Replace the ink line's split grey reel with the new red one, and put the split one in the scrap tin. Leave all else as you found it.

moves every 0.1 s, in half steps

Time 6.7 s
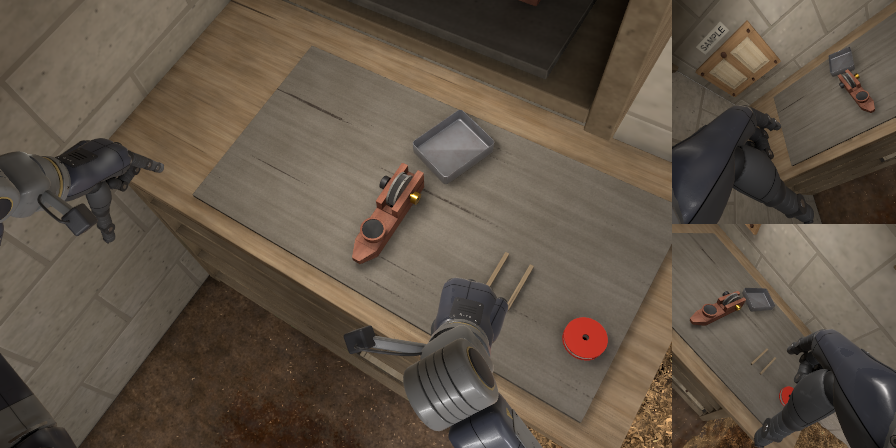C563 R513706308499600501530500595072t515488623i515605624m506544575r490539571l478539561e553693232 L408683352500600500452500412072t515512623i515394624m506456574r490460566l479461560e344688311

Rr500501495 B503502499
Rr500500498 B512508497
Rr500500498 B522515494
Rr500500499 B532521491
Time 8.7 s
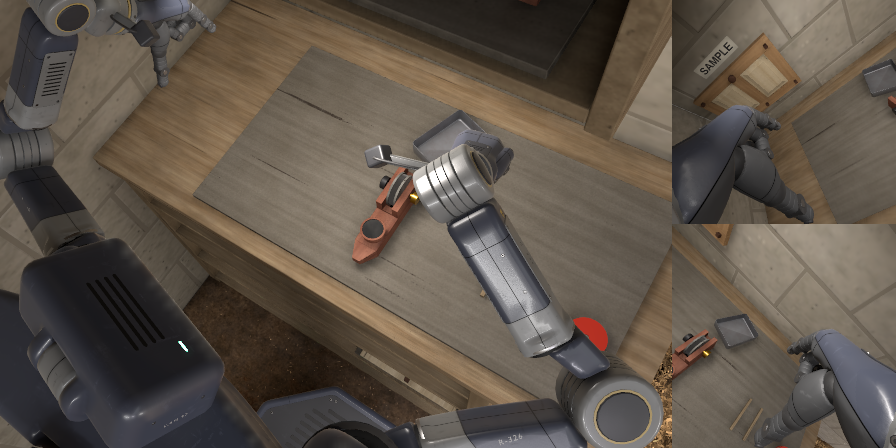C563 R521706360499600501539500592072t515488623i515606624m506544574r490540566l479539560e553693281 L420683415500600500443500418072t515512623i515394624m506456574r490460566l479461560e353688381

hold
hold
hold
hold
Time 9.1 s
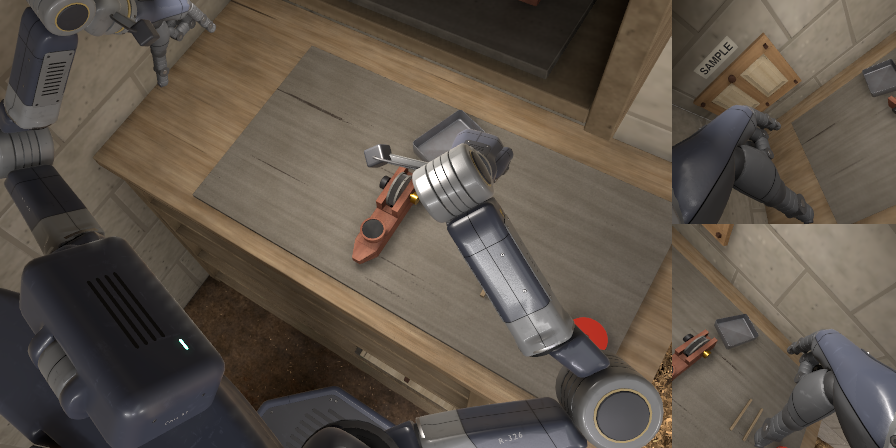C563 R521706360499600501539499592072t515488623i515606624m506544574r490540566l479539560e553693281 L420683415500600500443500418072t515512623i515394624m506456574r490460566l479461560e353688381

R500516504498502505500t500505501i500495501 L511520499502502495500t500495501i500505501e487512493
R498532513495506512500t500512501i500489501 L524544498503502489500t500488501i500511501e478528489
R498546517491508516500t500512501i500487501 L534564495503504485500t500488501i500513501e480556493
R497554520490510519500t500513500i500487500 L540578494506504481500t500487500i500514500
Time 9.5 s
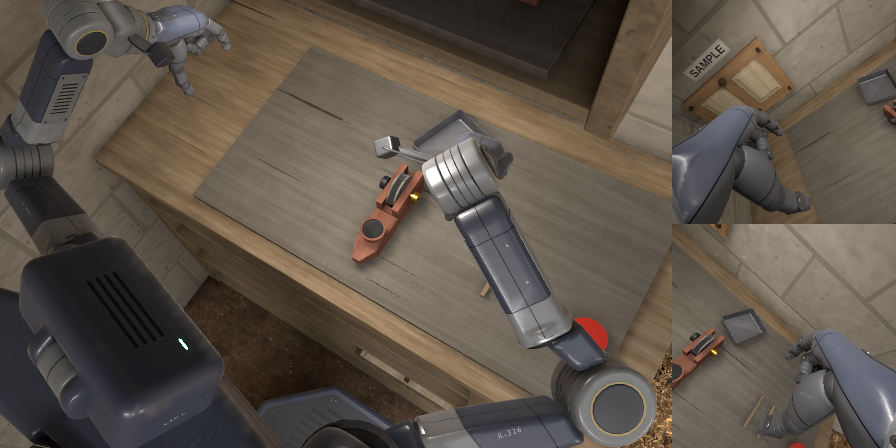C563 R521714364490599496543508590054t515500624i516593625m506544574r490540566l479539560e552697283 L426694415509600502441507419053t515500624i515407625m506456574r490460566l479461560e349694380

R495560521490510519500t500512500i500487500 L543582495506504478500t500488500i500513500
R498560522488510520500t500513500i500487500 L543582495505504479500t500487500i500513500
R498562522489510522500t500513500i500488500 L543582495506504481500t500487500i500512500
R498562522489510522500t500510500i500495500e492536514 L543580495507506480500t500490500i500505500
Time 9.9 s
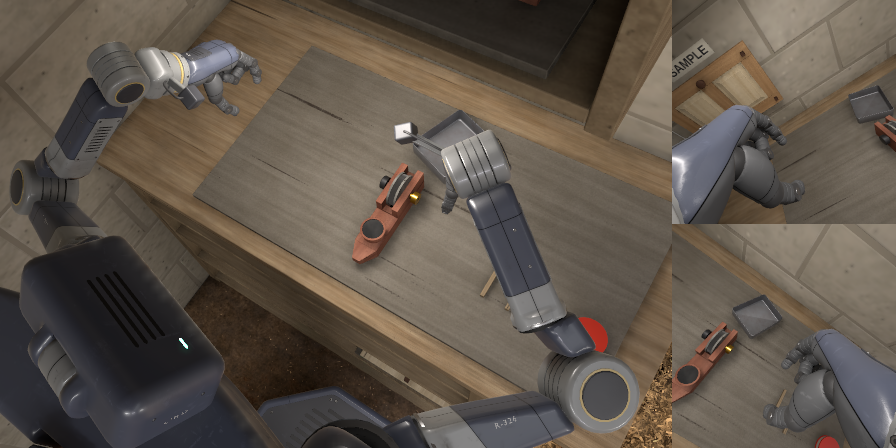C563 R519727369473596489547523585030t515515624i516577625m506544574r490540566l479539560e551706287 L437713414524597506441519422030t515485624i515423625m506456574r490460566l479461560e349716378

R498562522491510521500t500502500i500496500e490534515 L542580493506506478500t500498500i500504500
R497560520491510521500t500502500e491532512 L540582494505504479500t500498500
R497560520490510519500i500496500 L541582496506504481500t500498500i500504500
R498560522490510519500t501515497i501485497m500500498r500501498l500500498 L543582495506504481500t501485497i501515497m500500498r500499498l500499498
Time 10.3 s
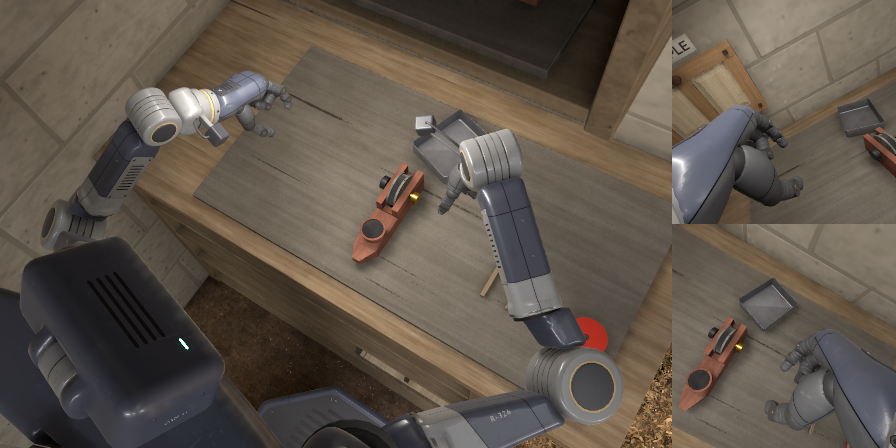C563 R518741374457589484549538579025t515519624i516573625m506544574r490540566l479539560e549713290 L447731414539592508442531425024t515481624i516427625m506456574r490460566l479461560e352738369

R498562522489512522500t500504500i500496500m500499500r500500499l500500499 L543584495505504479500t500496500i500504500m501500500r500499500l500499500
R497562520489512522500t499498501i499504501m500500501l500500501 L545584496506506478500t499502501i499496501m500500501r500500501
R497560520490510519500t499493501m500500501r500500501l500500501 L544584497507506480500t499507501l500500501
R495560521490510519500 L543584495506504481500
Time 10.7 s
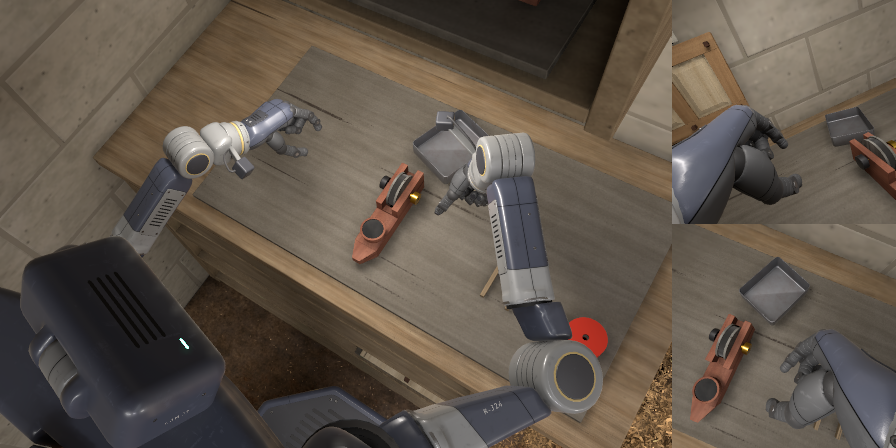C563 R517755379442579480547552571024t515520624i515574626m506544574r490540566l479539560e545721294 L457750414553584510445544429023t515480624i515427626m506456575r490460566l478460560e360757353

R495562521491510521500 L543582495505504479500e536552428
R496562523491510521500 L543580495506504478500e530538438
R494556522489510522500 L545572494507504480500
R492550523490512519500 L549562489506504481500
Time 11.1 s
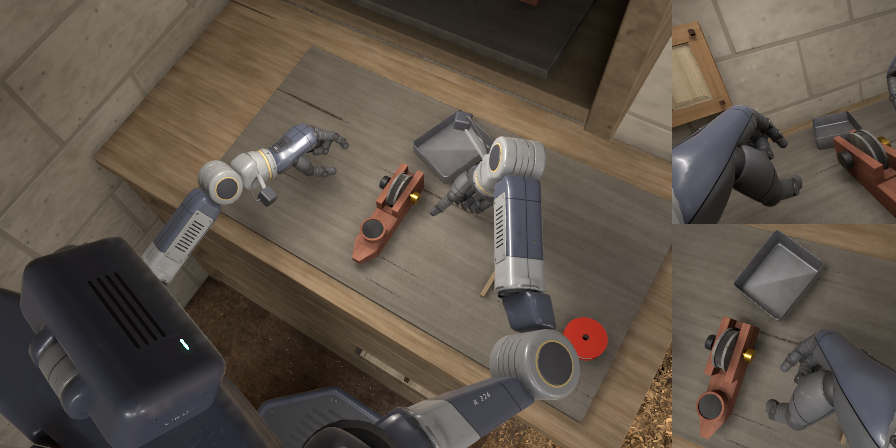C563 R515767384428566479543566562025t515519624i515574626m506544574r490540566l479539560e539726299 L468766413566574511450555433024t515480624i515426626m506456575r490460566l478460560e367767339

R487542523490512519500 L551550485505504479500
R487536521490510519500 L549538485505504479500
R487528518493508516500 L541528487505504484500
R490520515495506512500 L532520487505504488500
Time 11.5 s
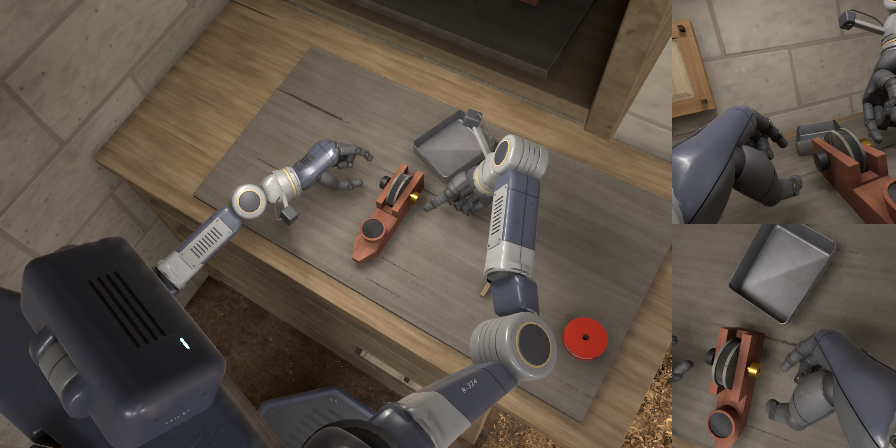C563 R512775389419555480537575554025t515519624i515574626m506544574r490540566l479539560e533728305 L479774410576564511456563436024t515480624i515426626m506456575r490460566l478460560e369768338

R493510508497504506500 L517510493
hold
hold
hold
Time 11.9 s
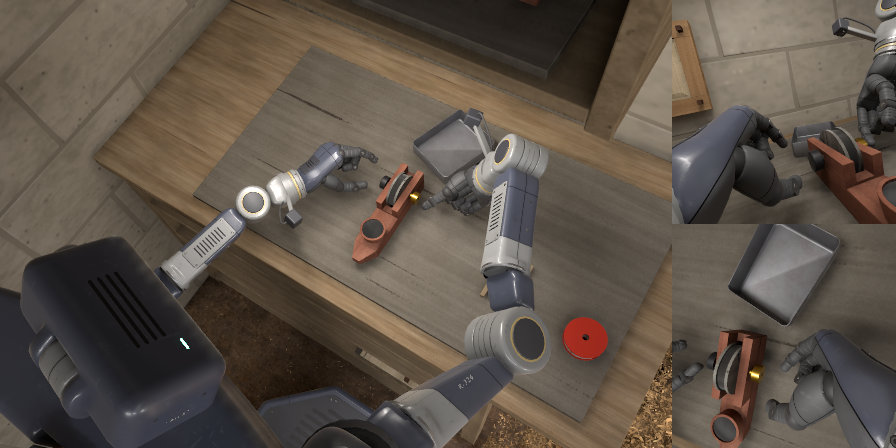C563 R512776390417553481536576553025t515519624i515574626m506544574r490540566l479539560e532728307 L480775410577563511457564437024t515480624i515426626m506456575r490460566l478460560e370768338

hold
hold
R500498496 L500496496
hold
L498498496
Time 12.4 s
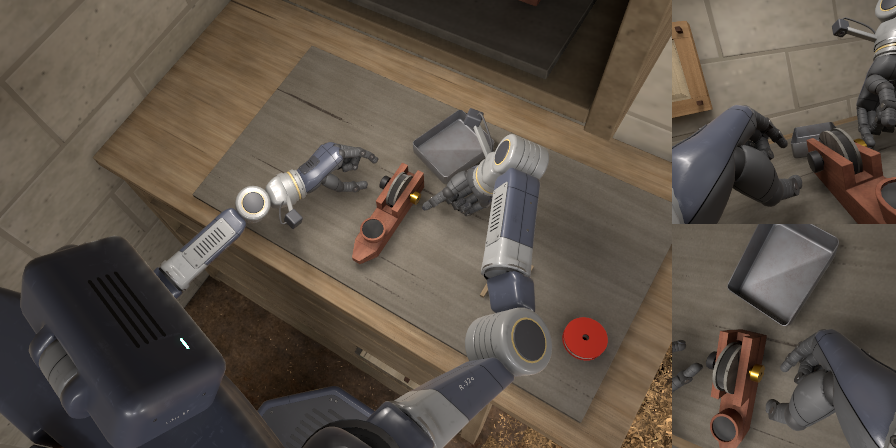C563 R512775390417553481537576553025t515519624i515574626m506544574r490540566l479539560e532728307 L480775409577563511457564437024t515480624i515426626m506456575r490460566l478460560e370768338

R498498496
hold
hold
R488506507504500498500e496498505 L512506489503500496500
R474514514507500496500e494502506 L524514482506498494500
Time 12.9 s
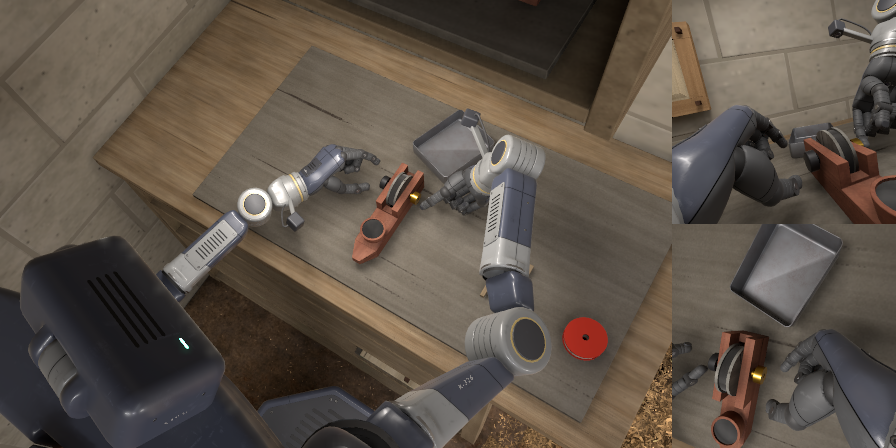C563 R510777391418554482537575555025t515519624i515574626m506544574r490540566l479539560e532728307 L482776408578561512458566438024t515480624i515426626m506456575r490460566l478460560e372769336

R470512516505500497500 L526514481507498496500
R474506514504500498500t500504500i500495499 L522508481504500498500t500496500i500505499
R479502512t500505500i500494499 L518502483t500495500i500506499e509502500
R482500508i500494500 L512500489502500499500i500506500e504500507
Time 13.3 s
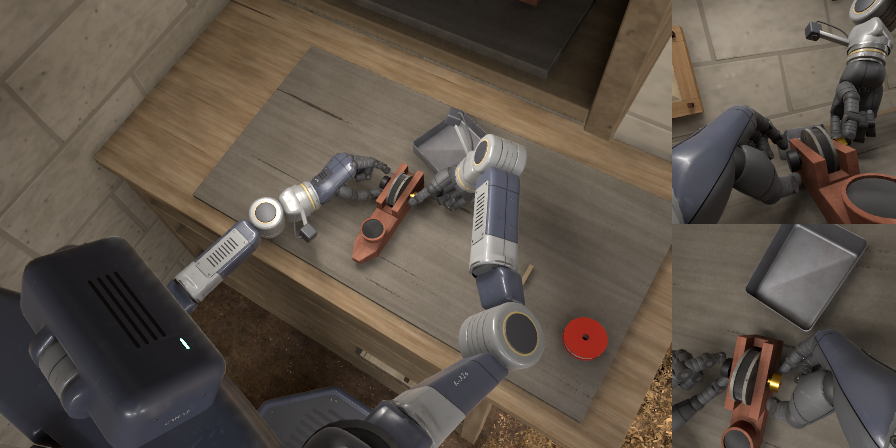C563 R505778394419556483538573556020t515522624i515571625m506543574r490540566l479539560e530729309 L487778405579560514459568439020t515478624i515430625m506456575r490460566l478460560e377771332

Rt500504500 L507500492t500496500e500498509
R497498499502500499500t500503500i500496500 L503498496500500500500t500497500i500504500e496498509
Rt500503500i500495500 L499498498498500501500t500497500i500505500e497498511
R499500498502500499500t500504500i500495500 L499498498496500502500t500501500i500505500e493496513
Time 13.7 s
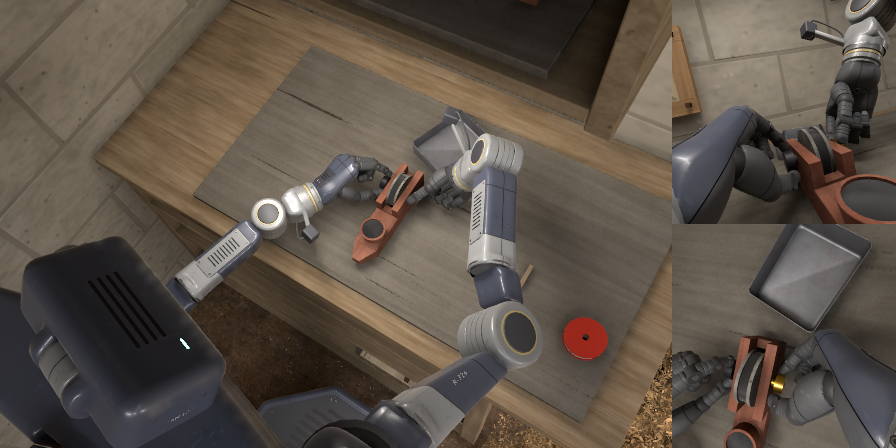C563 R504778395419556483539573557013t515527624i515566626m506543574r490540566l479539560e529729309 L488778405579560513459567439014t515475624i515434626m506456575r490460566l478460560e376771334

R499498498506500494500t500504500i499500500 L499498498494500506500t500499500i500501500e482488530
R498496496513500491500t500504500i500501499 L501496497489502508500t501493499i501506498m500500499r500500499l501500499e489490529
R499496494515500490500t500501500 L501494497486500508500t501488497i501511496m500500497r500500497l501500497
R499496494517500489500t500503499i501491498r500500499 L502496499482500510500t501486496i502514495
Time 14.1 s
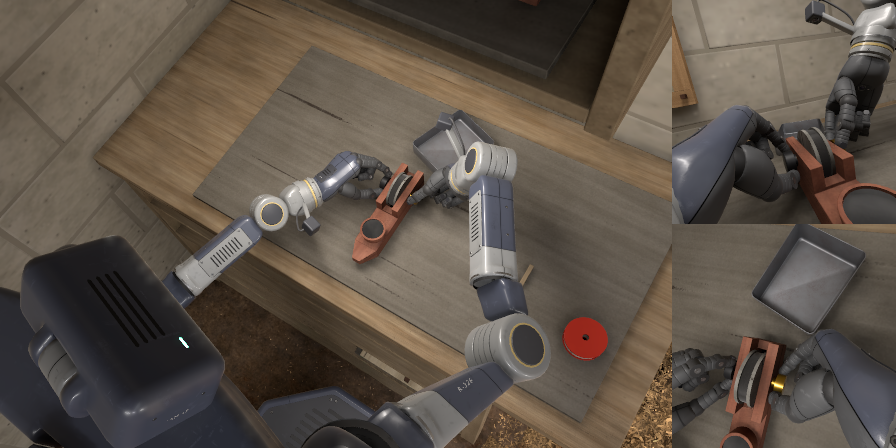C563 R504778395423563488543564563011t515529624i515567625m506544574r490540566l479539560e532731305 L488778405575566508455559433013t514474624i515436625m506456573r490460564l479460558e376770337

R499496494529500482500t501508497i502486497m500500497r500500497l500500498 L503496501472502520500i502513496m500500497r500500497
R498496492542500472500t501513496i502483496l501500497 L502498504457500530500t502485496m500500497r500500497l500500498
R495494491550500466500t501514496i502486496m500500497r500500497 L501498506449498535500m500500497r500500497l500500498
R494494489553500464500m500500497r500500497l501501497e511544425 L503498505447498536500m500500497r500500497l500500498e512452617
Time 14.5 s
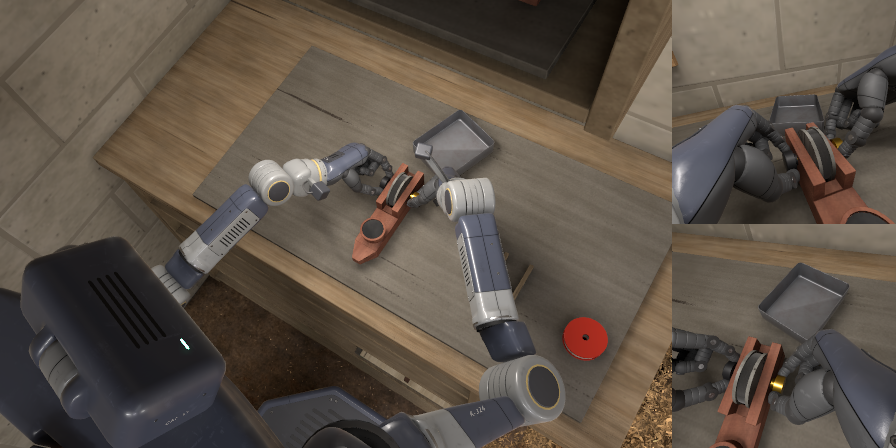C563 R504778395439578512554530579009t516529624i515563625m506544571r490540563l479539557e536739292 L488778405559579483445524420012t515473624i516436625m506456569r490460561l479460555e381768347

R494496489555500463500m500500497r500500497e501548427 L504500507446498539500m500500497r500500497l500499498
R492496490555500463500m500500497r500500497l500500498e481558428 L504500507446500539500
R492498490555500463500t500514496m500500497r500500497l500500498e459570429 L503502505446500539500t501486497m500500497r500499498l500499498
R494500489555500463500e436580430 L503502505445500537500
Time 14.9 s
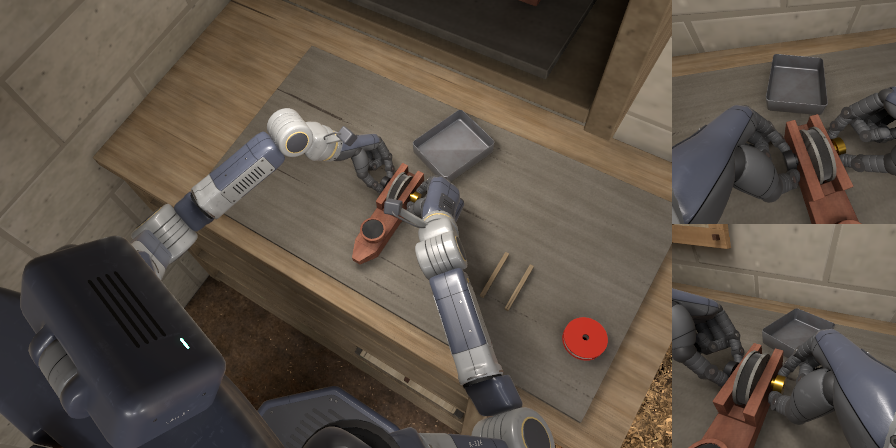C563 R504778394459581541556487582009t515529624i515563625m506544567r490540559l479540554e532752276 L488778406538580454445480419012t515473624i516436625m506456566r490460558l478459553e388754371

R494500489555500463500m500500497r500501498l500501498e411584430 L503504505445500537500m500500497r500499498l500499498
R495500491555500463500e385582436 L503506505448500538500
R495502491548500467500e377568451 L502504504452500533500
R496502493539502472500t501513497i502488497m500501498r500501499l500501499e383548471 L501504502462500526500t502487497i501512497m500499499r499499500
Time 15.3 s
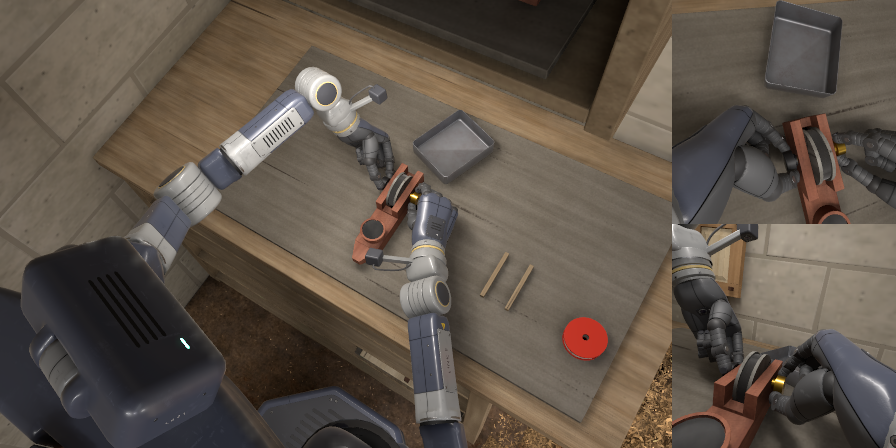C563 R504778394480565574545439565009t515529624i515563625m506544565r490541558l478541552e509769262 L489778406517561422458433439012t515473624i516436625m506456563r490459557l478458551e403739383

R496500493526500481500t501506499i501495499m500500499 L500502500476500518500t501494499i501506499r500499500
R497502495511500492500t501500500i500501500m500500501r500499500l500500501 Lt500501500i501500500m500500501r500500501
R498500496t501498500i500502500r500499501l500499501 L498498496498500501500t500502500i501499500m500501501r500501500
R498498496500500500500t500497500i500503500 L496498497t500503500i500498500
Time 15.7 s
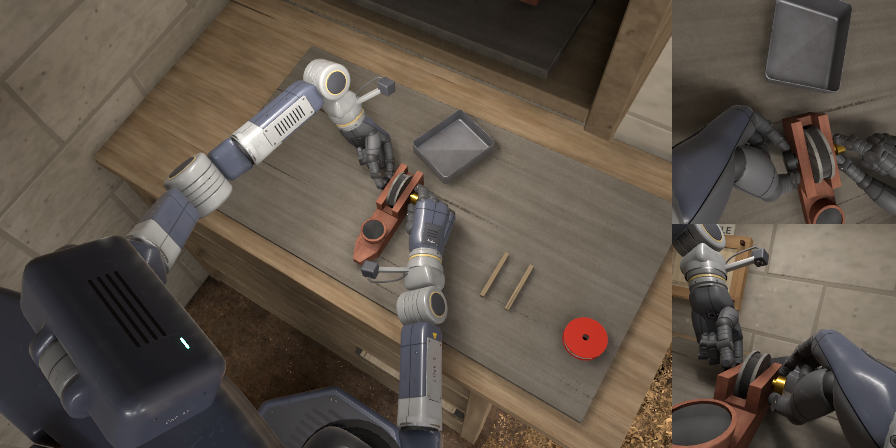C563 R503778394484560579541431560013t515527624i515565626m506544565r491540558l478541553e498773260 L489778406514555418462426444015t514475624i516433626m506456564r490459557l478458551e409735384

R503494501489500508500t500496500i500503500 L496498497514500492500t500504500i500497500
R506494503470500521500t500495500i500505500m500500502r500500502l500500502 L495498496532500480500t500505500i499495500m500500503r500500502l500501501
R506496503456500531500i500505500m500501504r500500504 L493496495544500469500i499495500m500500506r500500506l501503503
R506498503445500537500m500500506r500499504l501498503 L493494492553500464500m500501507r500500505l501502505
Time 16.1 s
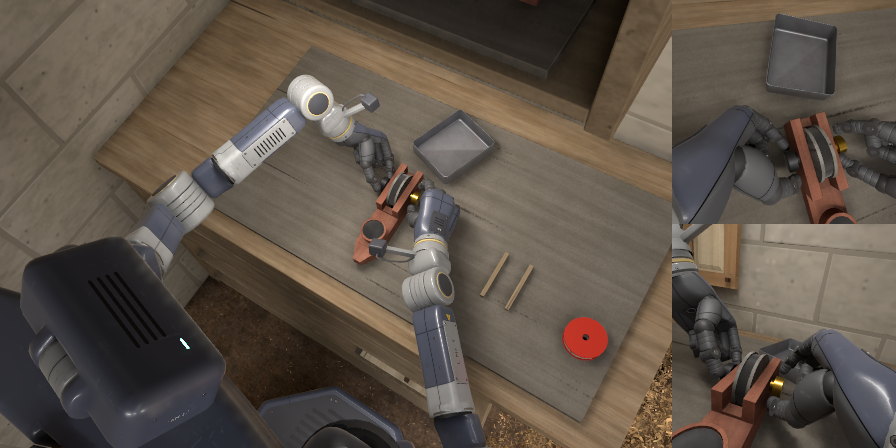C563 R504778394472573562551457574020t515522624i515571626m506544568r491540561l478540554e517765264 L488778406525571434451451428022t514479624i515428626m506456568r490460560l479460553e398743381

R505498504440498540500m500500506r500500502l501498503 L492494490557500459500m500500506l500501503
R507498505438500541500m500499505r500500502l501499503e578410580 L492494489559500458500t501500500m500500504r500500502l500500502
R506496506438500541500m500500502r500500502e540428581 L493496488561500457500r500500502l500500502e444576403
R501498506437498544500m500500502l500500502 L494498485563502456500m500500502r500500502e457574384
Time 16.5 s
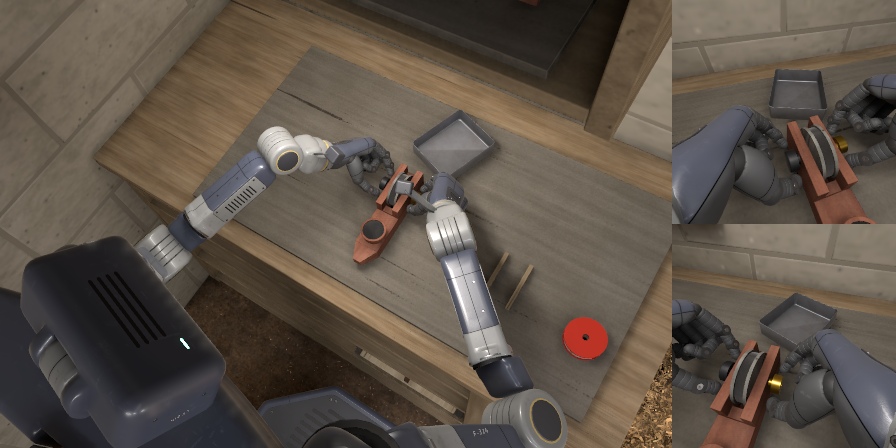C563 R505778394448582524556511582021t515522624i515572626m506544573r491540564l479539558e536746281 L487778406550582471444505417023t515480624i515427626m506457573r490460563l478461557e384760363

R502498508439500543500t500505500i500495500r499500503l500500502 L495498487561502457500t500495500i500506500r500500503l500500503e475566375
R502500508444500540500 L496500489556500460500e488548383
R501502506450500537500i500495500 L499502489550500463500t500495500i500506500e488528408
R499502503463500527500t500504500i500494500 L498500492540500473500t500496500i500506500e485510449
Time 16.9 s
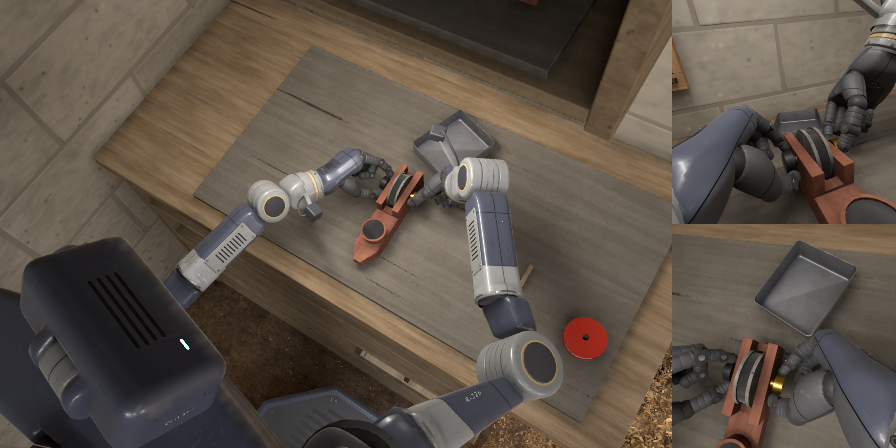C563 R505778395426567493546558567014t515526624i515567626m506544574r490540566l479539559e535733299 L488778404572570502452552430015t515475624i515433626m506457574r490460566l478461559e380771338

R500500500475500516500t500504500i500494500 L496502497525498484500t500496500i500506500e481500483
R502502499482500512500t500504500i500494500 L498502496518500488500t500501500i500506500e481496499
R500502500483500511500t500504500i500499499 L497502495518500488500t500496499i500505499e490500494
R499502498485500510500t500503499i501493498 L498502496515500490500t500490498i501510497m500500498r500500498l501500498e500502488
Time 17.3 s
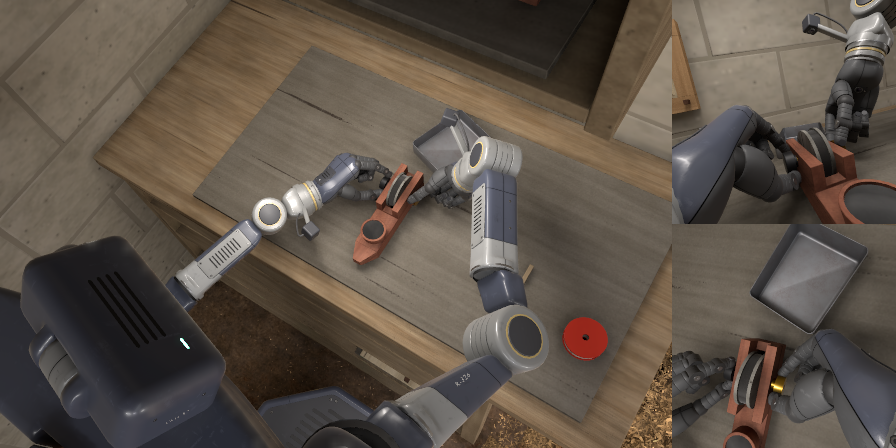C563 R505778395420557484539571558011t515529625i515565626m506544575r490540566l479539559e531729307 L488778404578561512458566438014t515475624i515436626m506457574r490460566l478461559e376771334

Rt501509498i502488497m500500497r500501498l500501498 L499502498509500495500t501484496i503514495m500500497r500500497
Rt501513496i502483495r500500497l501500497 Li502515495m500500497l501499497e497498506
Rt501514496m500500497l501500497 L499498498500500500500i502514495m500500497r500500497
R498500496503500496500m500500497r500500497l501501497 L499498498496500502500m500500497r500500497l501500498e490494519
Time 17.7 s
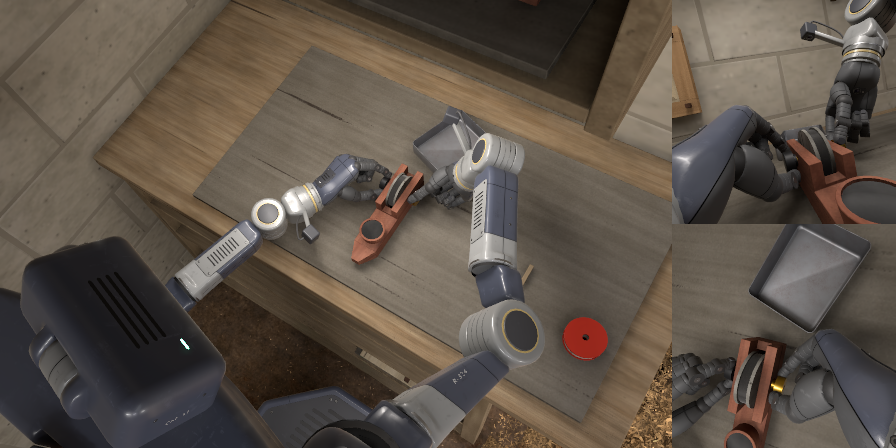C563 R504778395419556483538573557009t515530624i515563626m507544571r490540563l479539557e530728309 L488778405579560513459568439012t516474624i515437626m506457570r490460562l479460556e376771334

R498498496508500493500m500500497r500500497l501500498 L499498498492500507500m500500497r500500497l500500498e482488533
R498498496513500491500m500500497l500500498 L501496497489500508500
R498498496515500490500m500500497r500501497l500500498 L502496499486500508500m500500497r500500497l500500498e511502508
R500498496517500489500 L502496499482500510500
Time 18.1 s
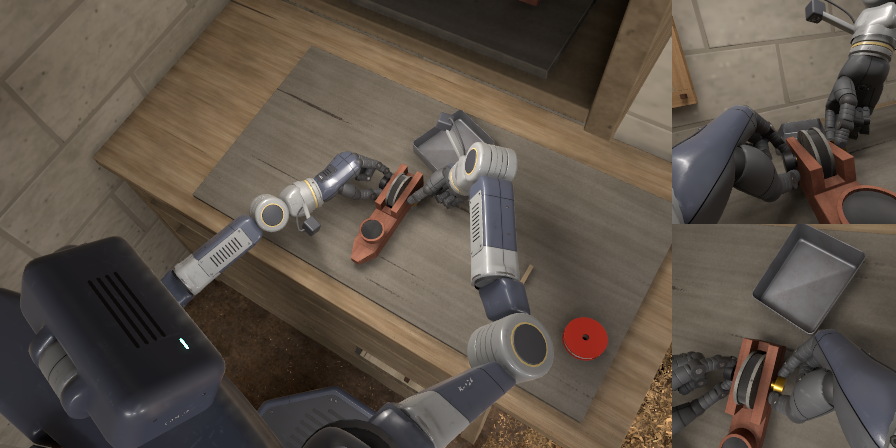C563 R504778395422562488542566562009t515529624i515563626m507544568r490540560l479540554e532730305 L488778405576565509455561434012t515474624i515437625m507456568r490460560l479460554e375770338

R499498494528500480500t501514496m500500497r500501497l500501498 L503496501470502521500m500500497r500499497l500499498
R497496490543502470500 L502498504456500531500
R497496490551500465500t501514496m500500497r500501498l500501498 L503498505449498535500m500499497l500499499
R494498489555500463500 L504498507445498537500t501485496r499499499l500499499e513450619
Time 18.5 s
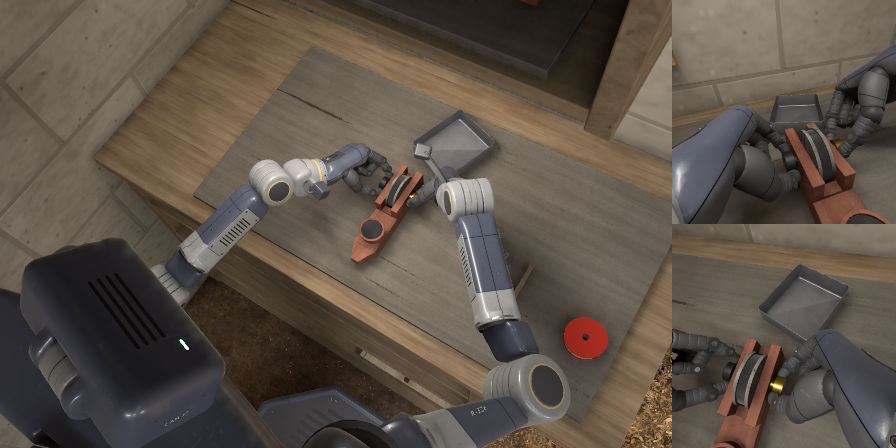C563 R504778395437577508553535577009t516529624i515562625m507544565r490541557l478541552e537737292 L488778405561578487446529421013t515474624i515436625m507456564r491459557l479459552e381768347

R494498489555500463500 L505500509446500539500e518436625
R494500489555500463500i502486496m500501499r500501499l500501499 L504500507446500539500e534430611
R494502489555500463500 L503502505445500537500r500498499e545430594
R494502489555500463500 L503502505445500537500
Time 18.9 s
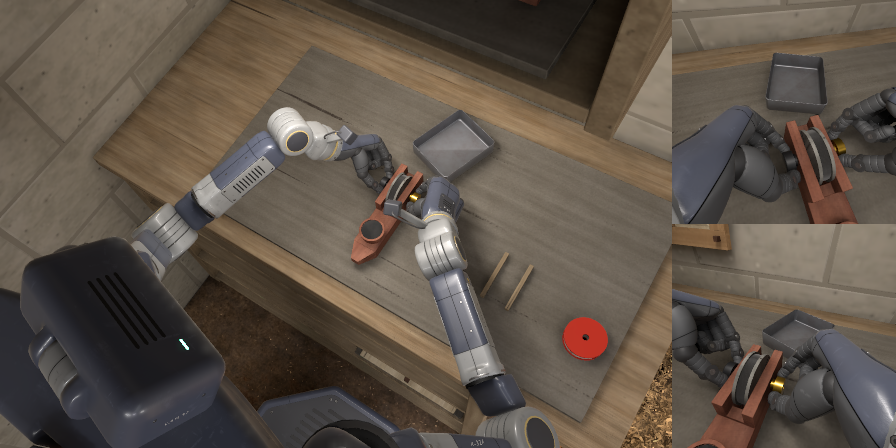C563 R504777394462580546555480581010t516529624i515562626m507545563r490542556l478542551e533751276 L488778406535578449446472420013t515474624i515437625m507455563r490457556l478458551e388754371

R495502491555502463500 L503504505446500539500
R495502491555502463500 L503504505448502538500
R496504493550500466500 L502504504454502532500
R496504493539500472500t501513496i502489496r500501500 L501502502463500525500t501487497i502512497
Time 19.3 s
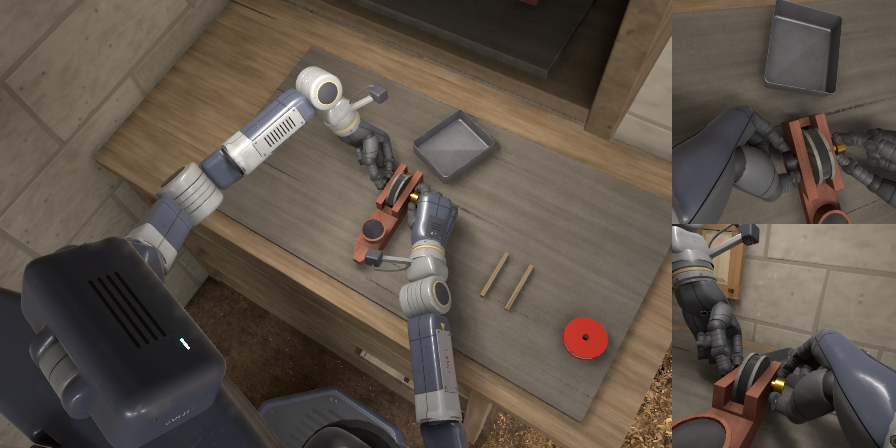C563 R504777394481564574544438565010t515528624i515562626m507545563r490542556l478542551e510769262 L489778406516560422458433439013t515474624i515436625m507455563r490457556l478458551e404739383

R496504493523500483500t501505499i501495499 L500502500476500515500t500495499i501505499
R497504495510500492500t500499500i500501500r500499500 L497500499490500508500t500501500i500500499
Rt500498500i500501500r500499500 Lt500502500i500499500
Rt500497500i500502500 Lt500503500i500498500
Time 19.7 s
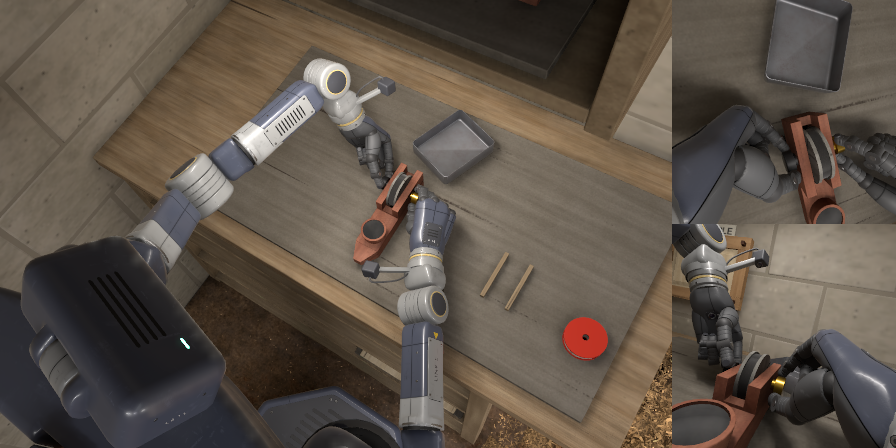C563 R503778394484560579541431560013t515527624i515564626m507545563r490542556l478542551e499772260 L489778406514555418462426444015t516475624i515434625m507455563r490457556l478458551e410735384

Rt500496500i499503500 L498500496502500499500t500504500i500497500
Rt500493500i499509499m500498503r500499504l500499503 Lt500505500i500493500m500501504r500502504l500502502
Rt500496500i500507499m500498505r500499503 Lm500502507r500501503l501503503
Rm499499508r500499507l501498506 Lt499501500m500501508r500502507l501502505
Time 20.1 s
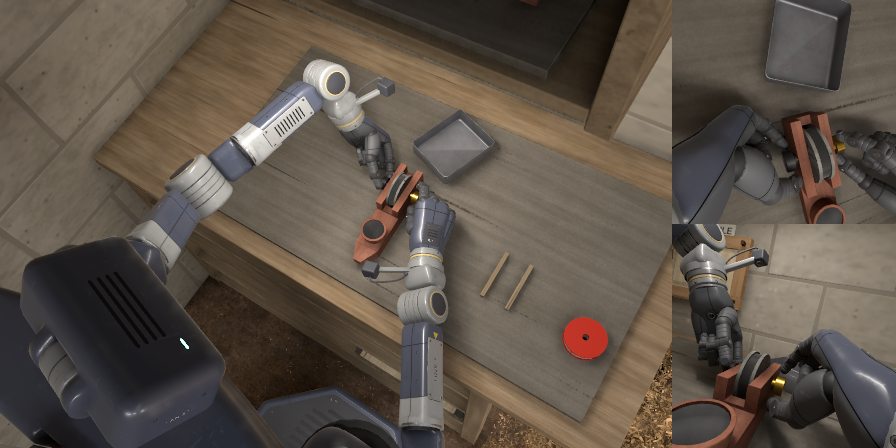C563 R503778394484560579541431560021t515521624i515572625m507543567r490541559l478541553e499772260 L488778406514556418462427444023t515480624i515427626m507457568r490458559l479461554e409736384

R499498498499500503500l501499503 L499498498502500499500i500499500m500500506
R503494501488500511500m500501505l501498503 L497498499513500491500m500499504r500500504
R505492502470500521500t500501500m500500502r500500502l501499503 L495496496531500481500r500500502l500500502
R508496502456500529500m500500502r500500502 L494494494544498471500m499500502r500500502e423550476
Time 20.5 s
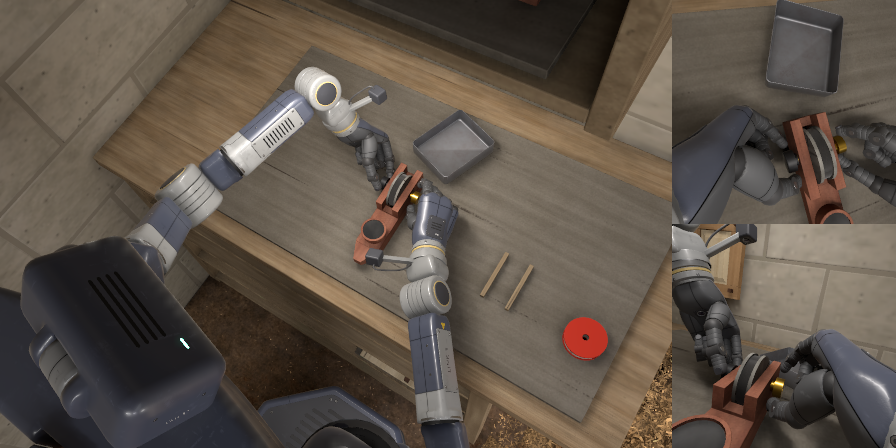C563 R504777394477569569548446569022t515521624i515573625m506543573r490540564l479539558e510769262 L488778406520566428455441433023t515479624i515427626m507456573r490459564l479461557e403740382

R506498503448498533500i500499500m500500502l500500502 L493494492551498465500l500500502
R505498504445498537500r500500501 L492494490555500463500m500500501
R507498505443498538500 L492494489555500463500r500501501l500500501
R507498505442500539500e554410578 L492496489556500460500
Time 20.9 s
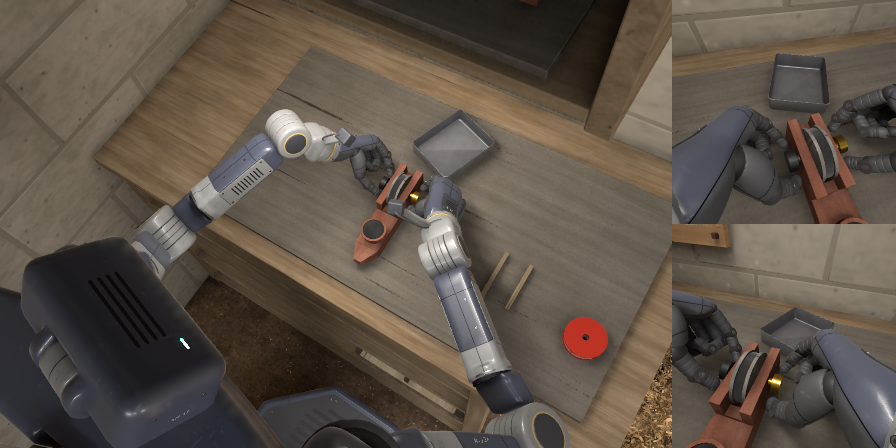C563 R505778394455582536556494583021t515522624i515572625m506543574r490540566l479539559e537747276 L487778406542581460445487417023t515479624i515426626m506457574r490460566l478461559e387754370

R507498508438500541500e522430581 L493496488559500458500
R502500508437498544500t500505500i500496500e504438587 L495498487564498458500t500495500i500506500
R502500508441498542500 L495500487562500459500
R501500506443498538500i500496500 L498502488557502462500t500495500i500506500e484534397
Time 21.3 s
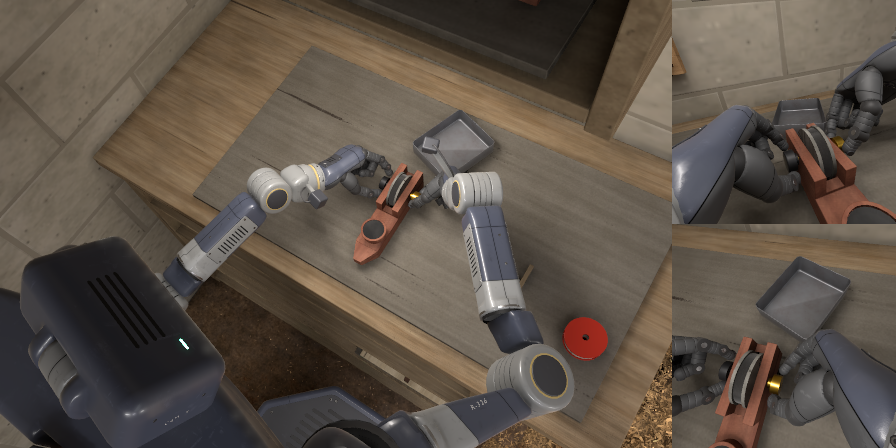C563 R505778395431572499549548573015t515526624i515569625m506543574r490540566l479539559e538734294 L487778405566575497449542425016t515475624i515431626m507457574r490460566l478461559e380769343

R499500503457498530500t500504500i500496500 L498502492543500470500t500496500i500506500e479512445
R498500501474500519500t500504500 L496500497526498481500t500496500i500506500e474496489
R500502500482502510500t500504500i500496500 L499498498518498488500t500501500i500506500
R500502500484500509500t500504500i500501500 L503498496517500489500t501495499i501505499
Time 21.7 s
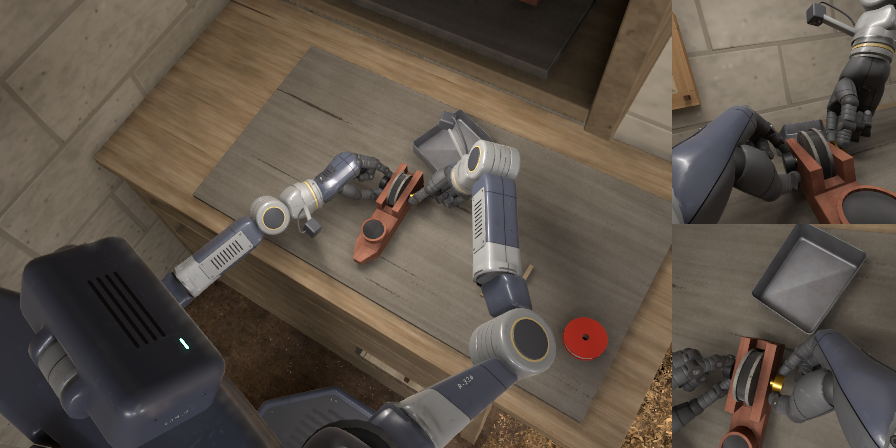C563 R505778395421560485540568561011t515529625i515566625m506543574r490540566l479539559e533728306 L488777404577563512458563435015t514476625i515436626m507457574r490460566l478461559e375770337

R500502500485500510500t500503499i500497499 L500502496515500490500t501488497i501508497m500500497r500499498l501499498e426430618
R500502500490500508500t501507498i501492498m500500497r500500498l500501498 L493506499509500495500t502481495i502512495r500500497
R499502498496500502500t502511496i502487496r500500497l501500497 Lt502483496m500500497r500500497l501499497
Rt501512496i501488497m500500497l501500497 Lt500486496i502515495m500500497r500500497
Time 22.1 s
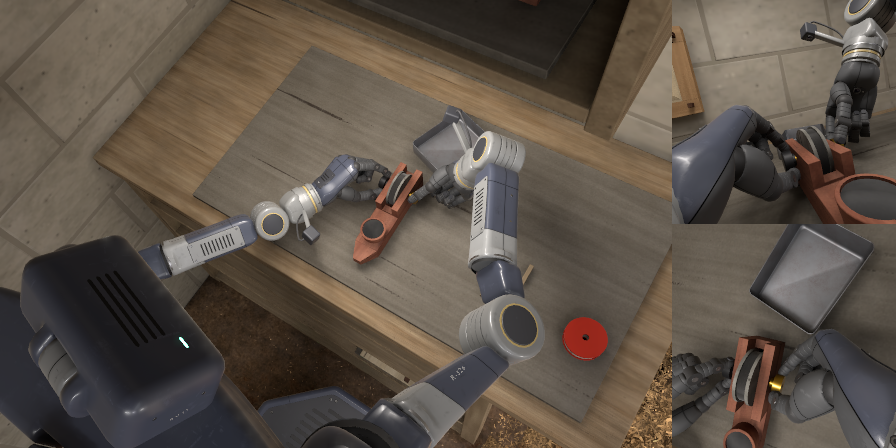C563 R505778395419555481537573557009t516530624i516565625m506544572r491540563l479539557e530726310 L487778405578560515460568439011t516472624i515435625m507456571r490460563l479460556e364759354

Rt500513496i501488497m500500497r500500497l501501498 Lm500500497r500500497l500500498
R500498496506500494500m500500497r500500497l500500498 L505494497495500503500m500500497r500500497l500500498e528540448
R500498496515500490500i502487496m500500497l500500498 L504494500486500508500e562568402
R501496493518500488500m500500497r499500497l500500498 L500496500482498512500m500500497r500500497l500499498
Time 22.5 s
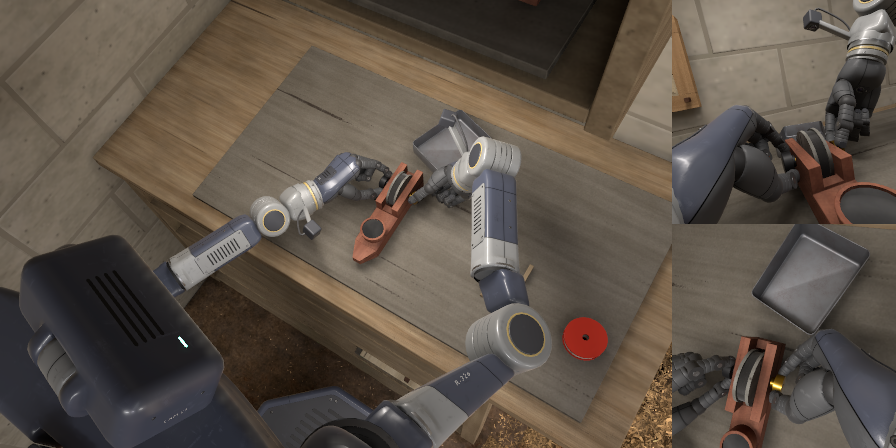C563 R505778395421560484540569561009t515531624i515565625m507544569r491540561l479539555e532728307 L488777405577563512458564435012t515473624i515436625m507456568r490460560l479460554e370767343

R501498493522500486500m500500497l500501498 L500498500477500517500e555528463
R499496494537500475500m500500497r500501497l500501498 L500500504463500525500i502513496m500500497r500499498l500499498e537502521
R496496493550502466500 L499498507449500532500
R494496489556502465500t500513496m500501497r500501498l500501498 L500500509445498537500m500499498r499499499l500499498
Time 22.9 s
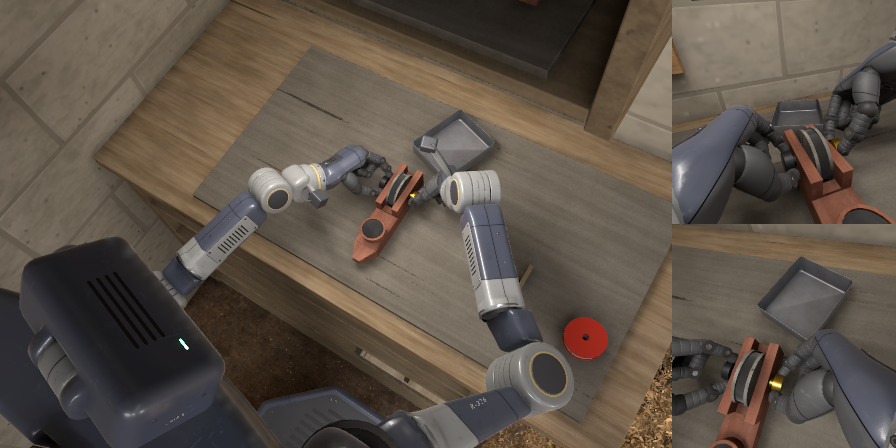C563 R505778395436576507552536578009t516530624i516564625m507544565r490541557l479541552e538733295 L488778405562578488447530420012t516472624i515435625m507456565r490459558l478459552e380769344

R494498489556500465500e513542424 L503500510446498539500
R494498489555500463500 L503502510445500537500t500487497i502515496m500499498r500499499
R494498489555500463500r500502499l500501500 L502502508445500537500
R494500489556500465500 L501504506446500539500e548426595
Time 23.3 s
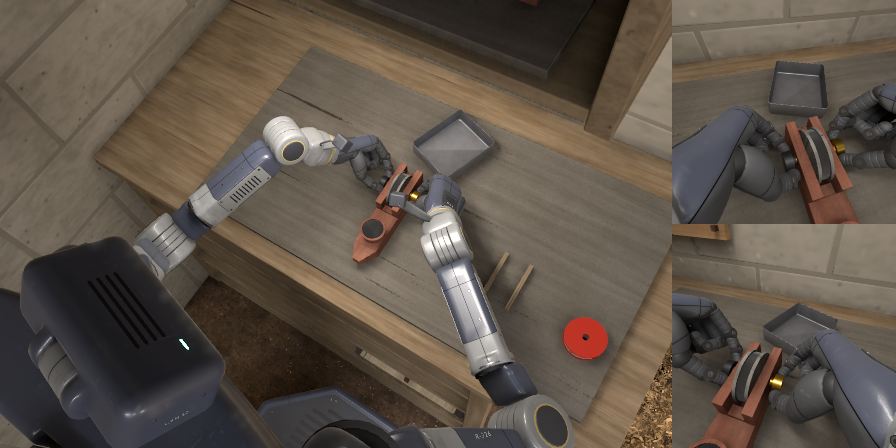C563 R504778394458581540554487583009t516531624i516564625m507545563r490542556l478542551e538745279 L488778406540580455447480418013t516473624i515436625m507455563r490458557l478458551e386757368

R497500490556500465500 L503506505445502537500i502514496r499499499
R497500490555500463500 L503506505443502538500
R497502490553502464500 L502506504447500536500
R496502493545502470500 L501506502456500529500
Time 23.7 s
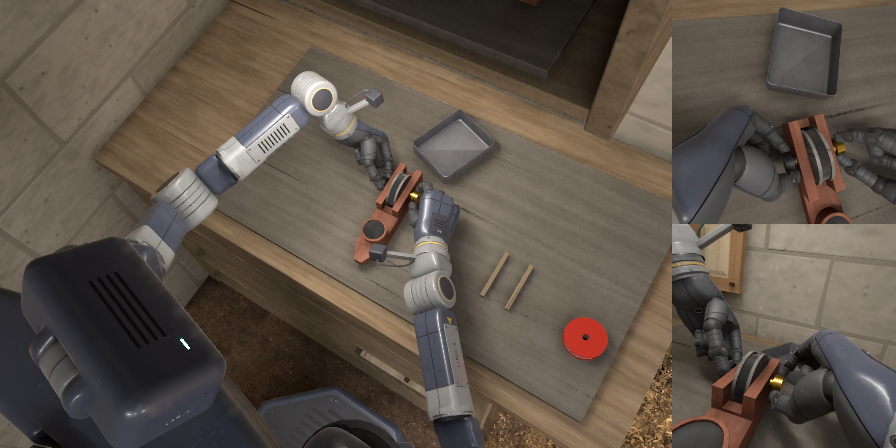C563 R504777394476569568547447571009t515530624i516564625m507545563r490543556l478542551e516766263 L488778406522566428457440432013t516474624i515436625m507455562r490458556l478458551e400742382

R496502493533500477500t500509498i501492498 L498502501469502522500t499490498i501509498
R499504494520500487500t500502500i500498500 L499500498482502512500t500498500i500502500
Rt501499500i500501500 L499500498t500501500i500499500
Rt500498500i500502500 Lt500503500i500498500
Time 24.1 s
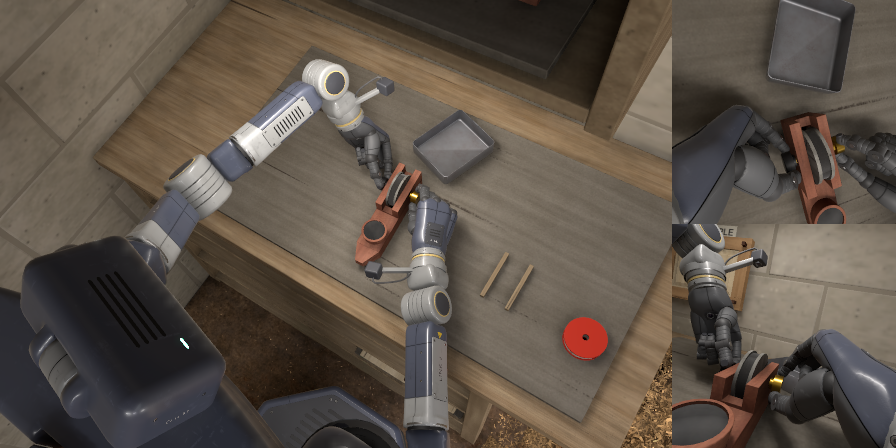C563 R504778394483559579540431561012t516528624i516565625m507545563r490543556l478542551e501772260 L488778406515555418463426444015t516475625i515435626m507455562r489458556l478458551e409736384

R500496500496500505500t500497500i500504500 L498498496507500496500t500503500i500497500
R501494502479500516500t500497500i500505500 L496496497522500486500t500505500i500494500m500500501r500500501l500500501
R504494503463500525500t500497500i500502500 L495496496537500475500i500494500m500501505r500500503l500502504e434542484
R506496503451500531500 L494494494549500469500t500502500i500495500m500501506r500501504l500501503
